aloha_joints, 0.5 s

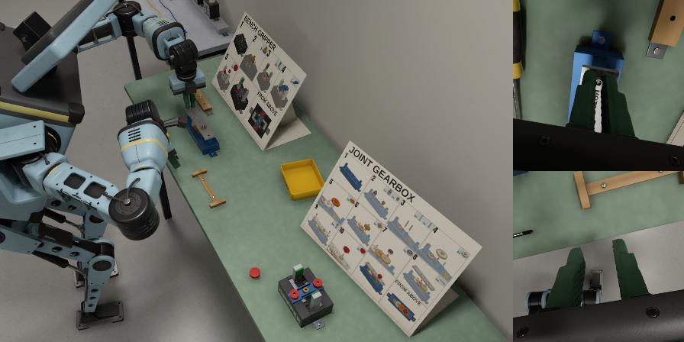R joints 124 54 -83 136 -98 91 72, 422 -195 112, 29 4 -96, 16 -99 1, 29. L joints 124 22 -89 92 -87 93 167, 526 75 86, 0 1 -100, 99 12 0, 8. Torso joints 352. Base. Camera 358 -1254 1184, 20 65 -74, 96 -29 0
[2.161, 0.389, -1.546, 1.604, -1.525, 1.625, 2.911, 0.07, 2.156, 0.935, -1.441, 2.373, -1.717, 1.592, 1.262, 0.26, 0.352, 0.000, 0.000, 0.000]

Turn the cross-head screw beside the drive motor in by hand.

[2.150, 0.386, -1.532, 1.603, -1.535, 1.639, 2.298, 0.00, 2.156, 0.935, -1.441, 2.373, -1.717, 1.592, 1.262, 0.26, 0.352, 0.000, 0.000, 0.000]
